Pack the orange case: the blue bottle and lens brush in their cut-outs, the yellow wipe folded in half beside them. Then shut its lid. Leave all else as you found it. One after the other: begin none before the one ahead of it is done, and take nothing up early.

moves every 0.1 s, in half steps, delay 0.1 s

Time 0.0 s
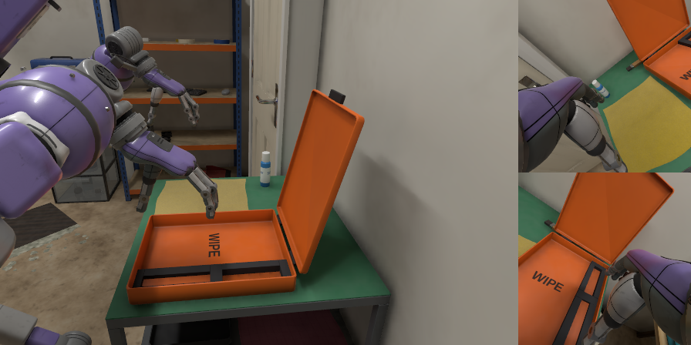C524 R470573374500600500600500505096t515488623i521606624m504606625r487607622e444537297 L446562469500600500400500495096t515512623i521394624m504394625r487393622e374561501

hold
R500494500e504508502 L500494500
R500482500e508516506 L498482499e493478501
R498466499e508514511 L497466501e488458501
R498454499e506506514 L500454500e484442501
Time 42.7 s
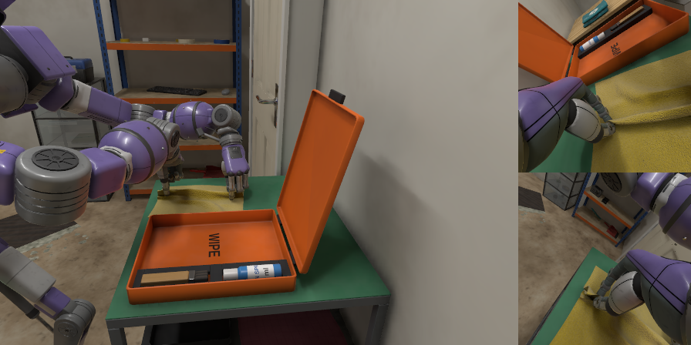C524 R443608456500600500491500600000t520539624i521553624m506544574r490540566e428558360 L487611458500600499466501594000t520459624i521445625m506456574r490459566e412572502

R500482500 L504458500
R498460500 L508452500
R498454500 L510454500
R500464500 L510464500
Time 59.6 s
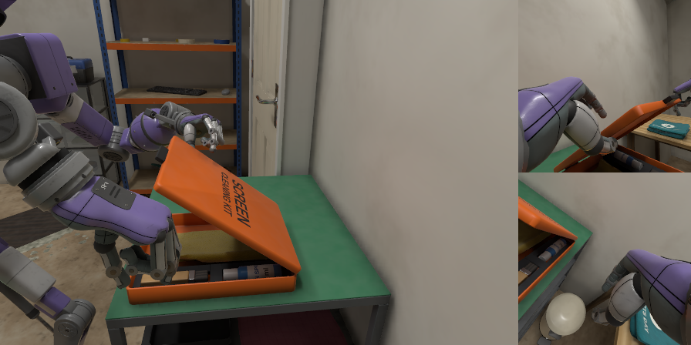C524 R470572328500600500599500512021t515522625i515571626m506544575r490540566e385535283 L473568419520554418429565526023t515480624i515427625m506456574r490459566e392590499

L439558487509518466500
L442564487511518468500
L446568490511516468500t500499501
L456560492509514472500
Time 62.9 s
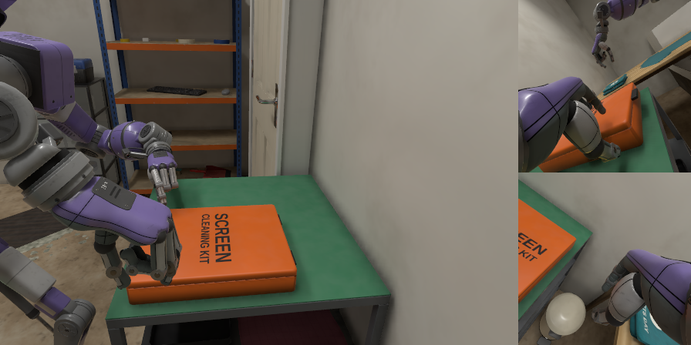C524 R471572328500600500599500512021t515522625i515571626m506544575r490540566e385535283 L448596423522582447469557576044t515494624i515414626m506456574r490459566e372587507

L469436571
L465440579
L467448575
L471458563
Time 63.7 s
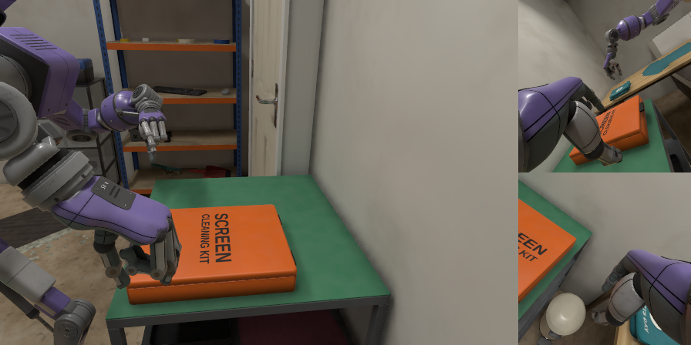C524 R470572328500600500599500512021t515522625i515571626m506544575r490540566e385535283 L438577446522582447469557576048t515496624i515411625m506456574r490459566e359579513

hold
hold
hold
hold
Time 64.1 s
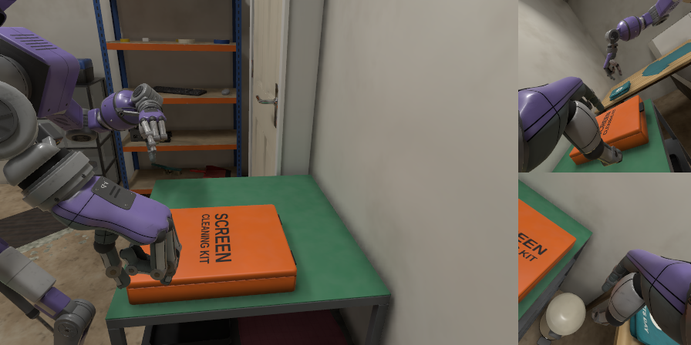C524 R470572328500600500599500512021t515522625i515571626m506544575r490540566e385535283 L438577446522582447469557576048t515496624i515411625m506456574r490459566e359579513

hold
hold
hold
hold
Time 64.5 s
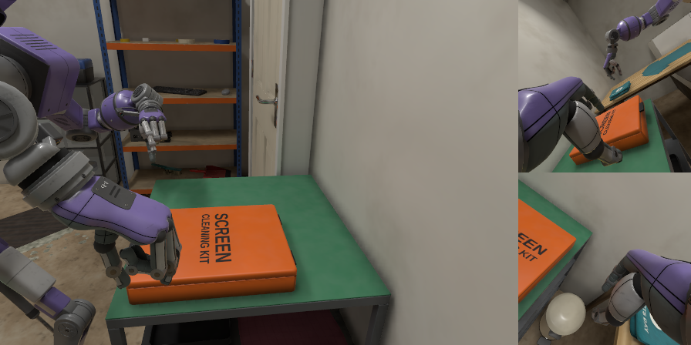C524 R471572328500600500599500512021t515522625i515571626m506544575r490540566e385535283 L438577446522582447469557576048t515496624i515411625m506456574r490459566e359579513

done
